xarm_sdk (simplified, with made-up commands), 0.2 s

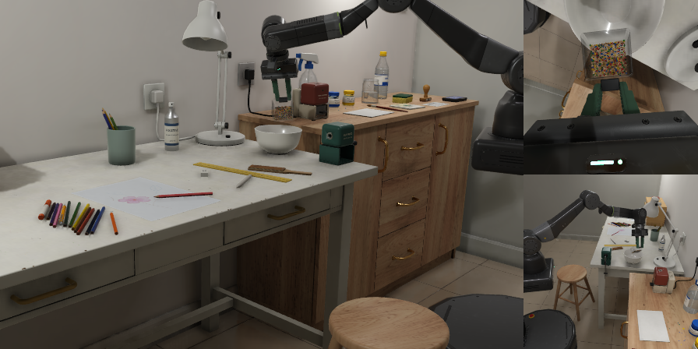R 772 69 920, -1 -36 -93, 96 25 -11, 27. Camera -15 1974 1185, 40 -88 -25, -91 -42 3
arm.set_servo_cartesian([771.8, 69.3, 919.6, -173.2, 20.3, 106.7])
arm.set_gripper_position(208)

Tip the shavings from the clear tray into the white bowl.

arm.set_servo_cartesian([771.9, 69.6, 920.1, -173.0, 21.0, 107.0])
arm.set_gripper_position(0)
